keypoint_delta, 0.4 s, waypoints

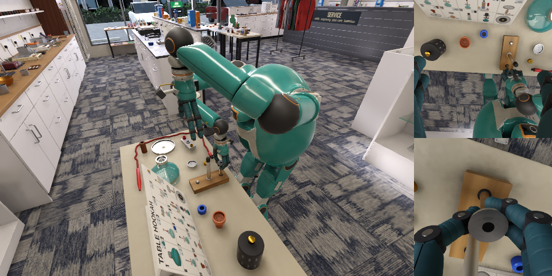R 41 720 764, 0 100 0, 67 0 -74, 4, tips 0 -10 145, 12 10 146, -12 12 147. L -73 325 544, 0 100 0, -40 0 92, 126, tips 0 75 145, 12 -74 147, -12 -74 147. Base. Camera 818, -2 58 81, 100 4 0

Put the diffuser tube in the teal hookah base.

R499469502503501496497501503t500512495i500492497m500488495 B500500500
